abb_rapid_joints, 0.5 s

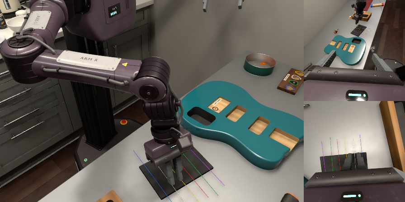R joints 80 58 -83 81 -74 -21 -43, 599 -395 60, 32 -16 -93, -45 -89 0, 14. L joints 74 69 -46 115 -67 28 -120, 482 144 318, 25 -76 -60, -97 -14 -22, 110. Torso joints 719. Camera 746 -728 622, -41 64 -64, 84 54 -1
T_ROB_R: MoveAbsJ [80.4,57.7,-83.3,81.2,-73.6,-20.8,-43.3], vmax, fine, tool0;
T_ROB_R: g_MoveTo 14.3;
T_ROB_L: MoveAbsJ [74.2,69.1,-45.7,114.5,-67.4,28.2,-120.0], vmax, fine, tool0;
T_ROB_L: g_MoveTo 110.0;
Set_torso [719.0];

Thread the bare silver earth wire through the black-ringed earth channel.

T_ROB_R: MoveAbsJ [77.6,55.8,-84.3,76.8,-68.5,-20.9,-46.0], vmax, fine, tool0;
